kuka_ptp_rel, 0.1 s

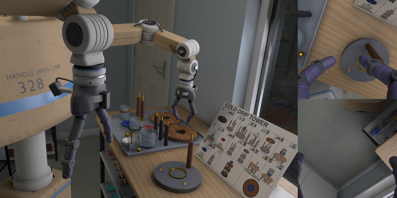R joints 123 23 -102 104 -84 30 80, 365 -182 398, 0 0 -100, 0 100 0, 126, tips 0 -74 146, 0 74 147. L joints 102 62 -117 82 -74 7 -87, 379 505 216, 1 0 -100, 96 -28 1, 35, tips 0 26 146, 0 -26 146. Torso joints 659. Base. Camera 651 -599 687, -35 88 -33, 92 38 5

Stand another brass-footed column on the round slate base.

R: PTP_REL {A1 -0.01, A2 0.02, A3 -0.04, A4 -0.05, A5 0.00, A6 -0.01, A7 -0.08}
L: PTP_REL {A1 -0.04, A2 3.54, A3 0.34, A4 0.65, A5 -0.32, A6 -0.93, A7 3.08}
